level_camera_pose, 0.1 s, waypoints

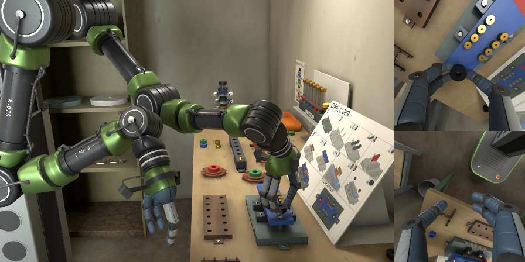R -90 428 684, 0 100 0, -53 0 85, 46, tips 0 -32 145, 12 31 146, -12 31 147. L 188 439 799, -1 100 -2, 82 2 57, 23, tips 0 20 145, 12 -20 147, -12 -19 147. Base. Camera 531, -1 29 96, 100 4 0
R477607421500600500447500585046t500500500i500500500m500500500 L547610450499600498582502557023t500500500i500500500m500500500 B500500500

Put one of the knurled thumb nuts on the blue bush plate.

L547611450499600499592502539008t500492497i500509497m500509497
